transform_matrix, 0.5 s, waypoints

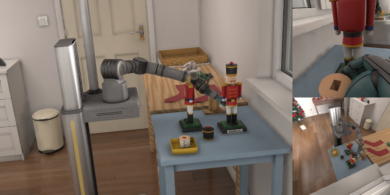R 647 64 107, 75 0 -66, 0 -100 0, 45, tips 13 7 105, 18 65 105, 3 66 105. Base. Camera 139 -1852 822, 4 95 -32, 99 -7 -8
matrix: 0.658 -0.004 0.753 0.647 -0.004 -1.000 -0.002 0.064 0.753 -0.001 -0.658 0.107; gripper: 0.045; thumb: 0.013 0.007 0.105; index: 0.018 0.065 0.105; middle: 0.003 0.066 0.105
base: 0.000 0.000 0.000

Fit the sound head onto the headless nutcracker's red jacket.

matrix: 0.593 0.430 0.681 0.669 0.282 -0.903 0.325 0.080 0.754 -0.001 -0.657 0.312; gripper: 0.031; thumb: 0.014 0.030 0.102; index: 0.018 0.050 0.102; middle: 0.003 0.057 0.103
